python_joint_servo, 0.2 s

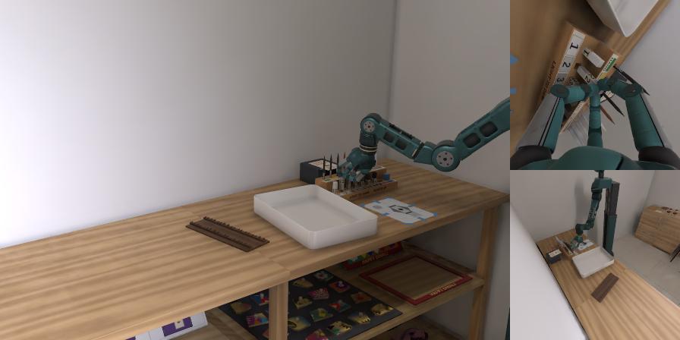R joints -53 39 76 -3 -111 29, 483 442 96, 66 28 -69, 64 27 72, 3, tips 0 -2 146, 11 6 152, -12 7 152. Torso joints 632. Base. Camera -1416 1218 747, 93 -22 -30, -23 -97 0
arm.servo_j([-0.931, 0.687, 1.334, -0.059, -1.932, 0.505])
arm.gripper.move(0.003)
arm.move_thumb(0.000, -0.002, 0.146)
arm.move_index(0.011, 0.006, 0.152)
arm.move_middle(-0.012, 0.007, 0.152)
torso.move(0.632)
base.move(0.000, 0.000, 0.000)

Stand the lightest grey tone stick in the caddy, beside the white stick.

arm.servo_j([-0.925, 0.695, 1.321, -0.043, -1.936, 0.506])
arm.gripper.move(0.000)
arm.move_thumb(0.000, -0.001, 0.145)
arm.move_index(-0.009, -0.003, 0.139)
arm.move_middle(0.009, -0.002, 0.140)
